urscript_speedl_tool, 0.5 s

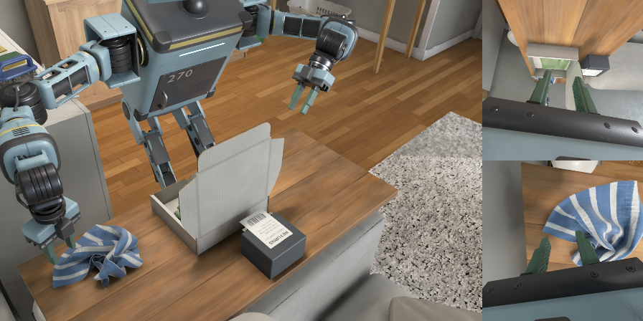R -390 781 649, -3 100 2, 48 0 88, 42. L 182 646 1079, -43 73 -52, 64 -16 -75, 36. Base. Camera 866, 2 62 79, 100 -3 0

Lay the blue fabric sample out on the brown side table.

speedl(in_tool([-0.010, -0.012, 0.105, 0.00, -0.01, -0.06]), a=5) # right
rq_move(157) # right
speedl(in_tool([0.000, 0.000, 0.000, 0.00, 0.00, 0.00]), a=5) # left
rq_move(170) # left
set_base([0.000, 0.000, 0.000])
